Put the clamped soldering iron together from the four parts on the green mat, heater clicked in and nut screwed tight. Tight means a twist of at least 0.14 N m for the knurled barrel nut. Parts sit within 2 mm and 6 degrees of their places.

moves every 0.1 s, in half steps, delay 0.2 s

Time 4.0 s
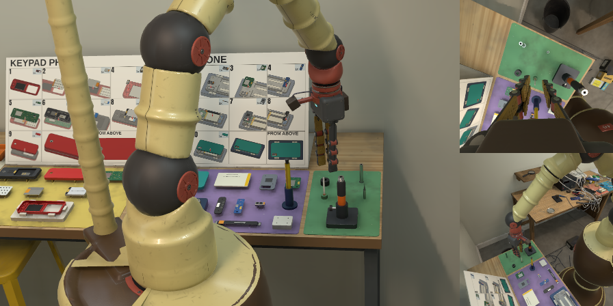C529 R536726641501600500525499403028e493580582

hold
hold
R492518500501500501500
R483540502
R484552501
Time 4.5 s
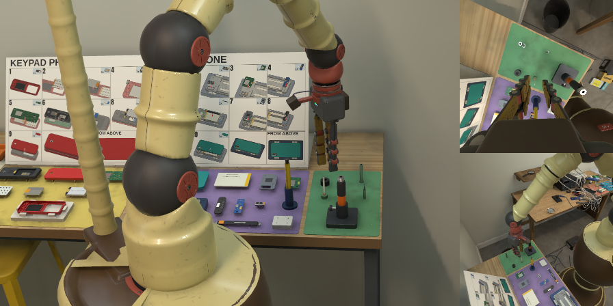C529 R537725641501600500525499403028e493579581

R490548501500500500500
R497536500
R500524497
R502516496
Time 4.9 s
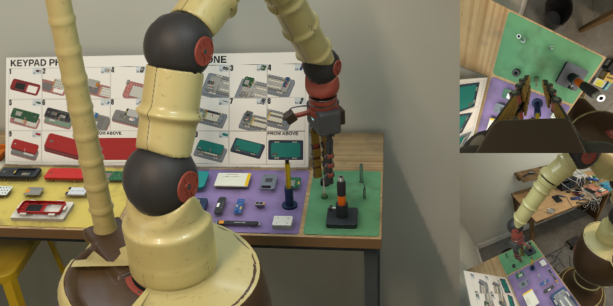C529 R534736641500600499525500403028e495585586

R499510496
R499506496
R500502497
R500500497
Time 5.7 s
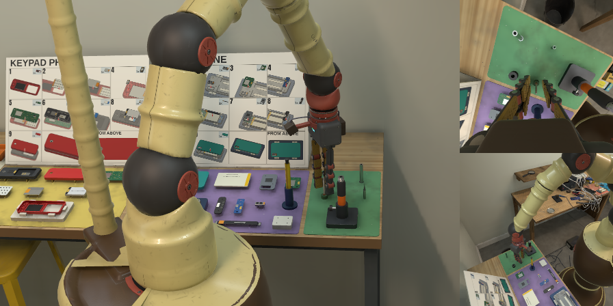C529 R534741641500600500525500403028e497588589

hold
R500496497500500500472
hold
hold
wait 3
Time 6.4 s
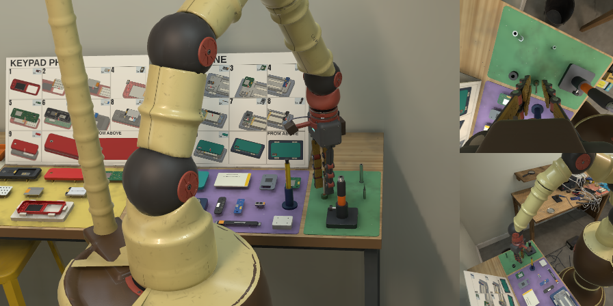C529 R534741641500600500525500403026e497588589

hold
hold
hold
hold
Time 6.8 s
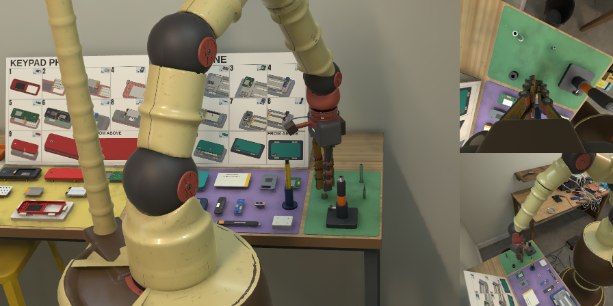C529 R534741641500600500525500403003e497588589

hold
hold
hold
hold
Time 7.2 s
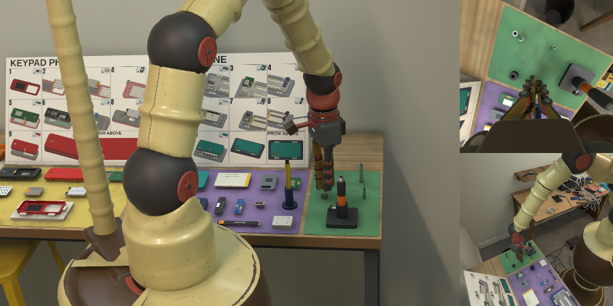C529 R534741641500600500525500403002e497588589

R499474496
R499446496
R500418494
R503404495
R505400485
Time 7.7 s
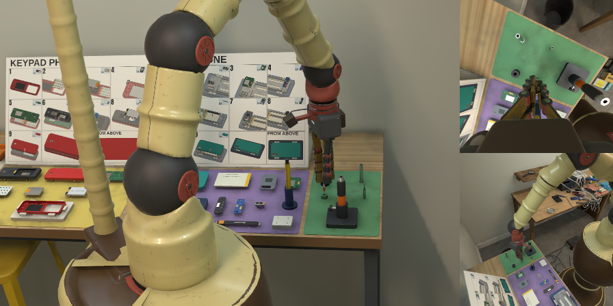C529 R534734641500600500525500403002e495585586

R510404469
R519422443
R523444423
R523470418
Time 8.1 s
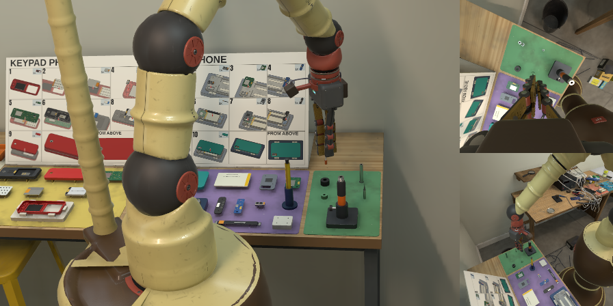C529 R536714636500600500525500403002e490574576

R520488423
R513500443
R508504461
R503508479
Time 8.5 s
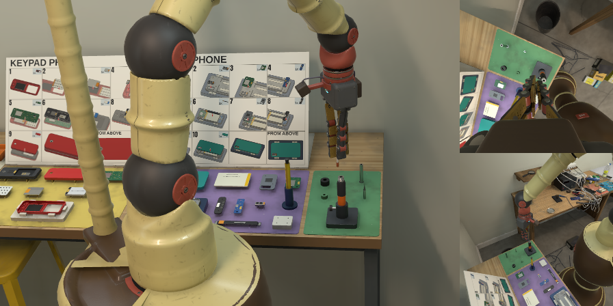C529 R541709620500600501525501403002e488568564

R501508489
R500506494
R500502497
hold
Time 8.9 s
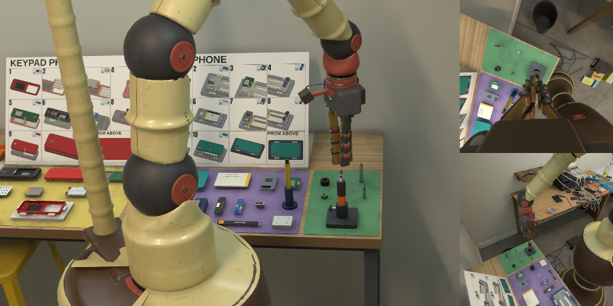C529 R542710617500600500525500403002e489568563

R497498497
hold
hold
R499500499
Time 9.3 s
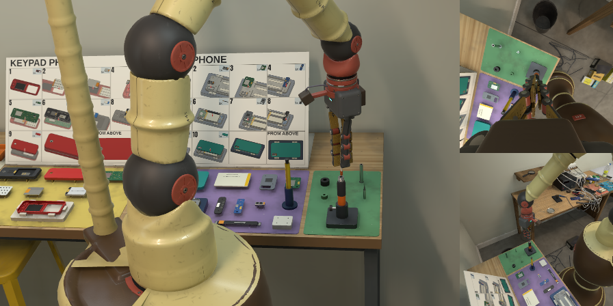C529 R542711616500600500525500403002e489568563

R497504497
R497506497
R499506496
hold
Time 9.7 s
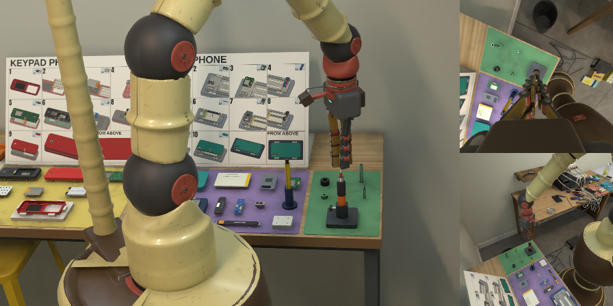C529 R541712616500600500525500403002e490568563

hold
hold
R499502499
R499508499
R500510497
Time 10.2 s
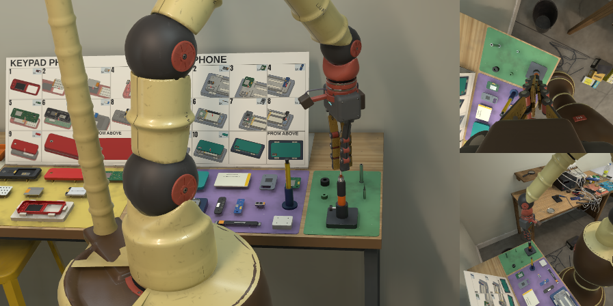C529 R541713616500600500525500403002e490569564

R499508496
hold
hold
R499502496
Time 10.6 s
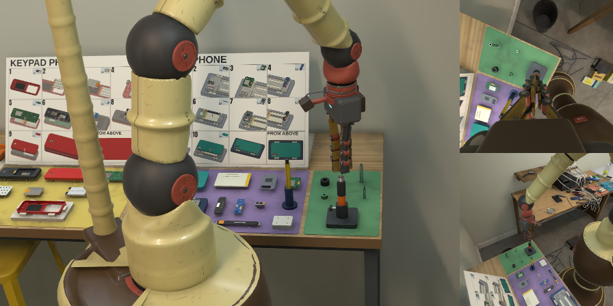C529 R541715616500600500525500403002e491569565

R499498496
hold
hold
R499498496500502500517
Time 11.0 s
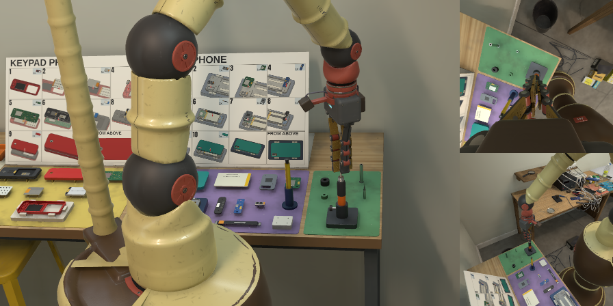C529 R541715616500600500525500403002e491570565

hold
R499498496500500500500
hold
hold
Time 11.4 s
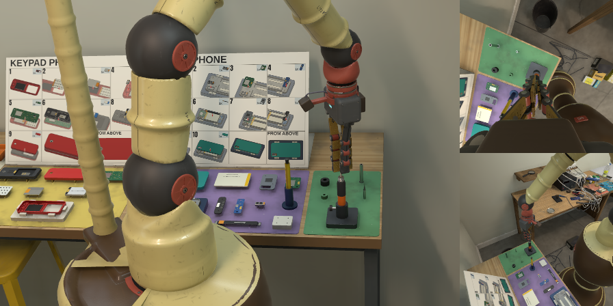C529 R541715616500600500524500403002e491569564

hold
hold
R499496499
hold
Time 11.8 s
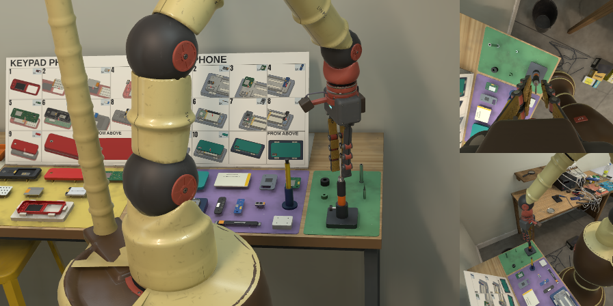C529 R541715616500600500524500403023e491569564

hold
R500474497
R501452499
R509438510
R519442524
R540468548
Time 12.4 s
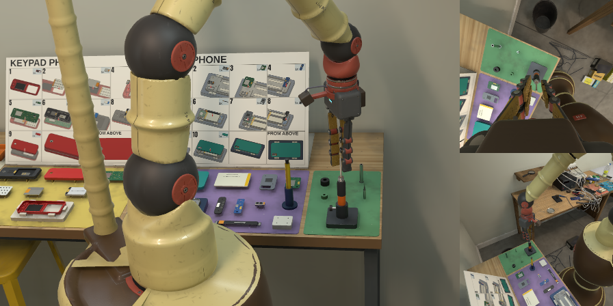C529 R542710617500600500524500403023e489567562

R555502564
R555538564
R544558552
R525576531
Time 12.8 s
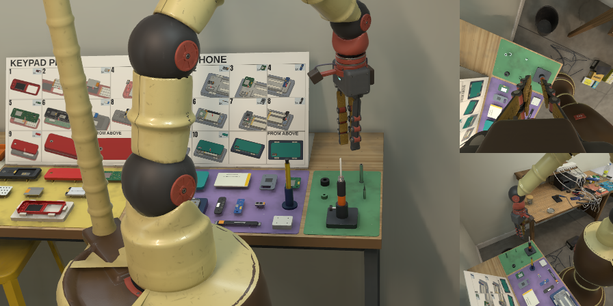C529 R549704626499600499525500403023e492570567

R512584513
R507586505
R505578503
R503560503
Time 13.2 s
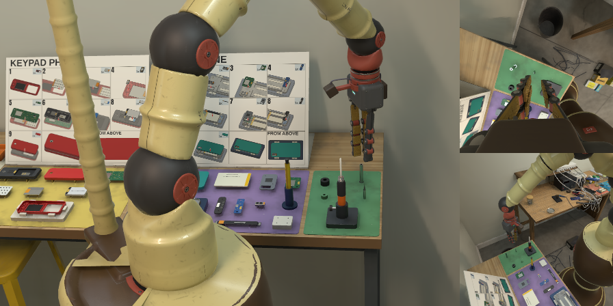C529 R557720635499600499524499403023e502581578

R500538503
R500516500
hold
hold
